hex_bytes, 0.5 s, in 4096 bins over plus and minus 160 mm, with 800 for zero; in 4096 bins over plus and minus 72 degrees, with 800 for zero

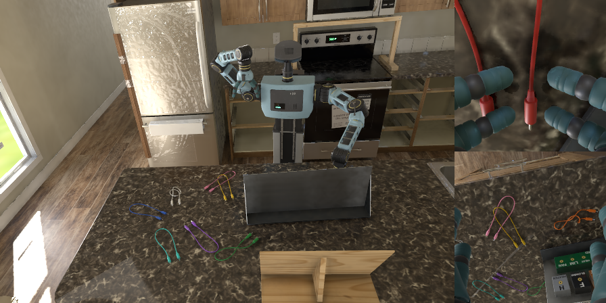R 43 696 1643, 0 100 0, 97 0 -24, 112, tips 19 -66 131, 19 66 131, -19 66 131, -19 -66 131. L 484 1139 1326, 4 100 1, 31 0 -95, 23, tips 19 20 109, 19 -20 109, -19 -20 109, -19 20 109. Base. Camera 1146, -5 54 84, 100 8 0

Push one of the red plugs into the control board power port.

800800800800800800000800800800800800800800800800800800800801809880800800800C9D800800800800800800800800800800800800800800800
